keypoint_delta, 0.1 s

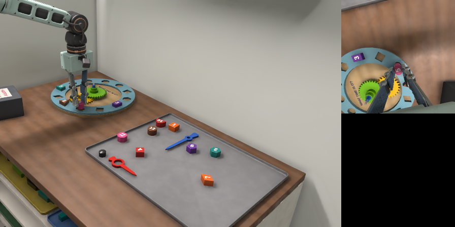R -288 581 1170, 1 100 -1, -65 0 -76, 24. Base. Camera 639, 4 46 89, 100 -8 0

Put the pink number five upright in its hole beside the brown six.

R500509500484500482515500518 B500500500
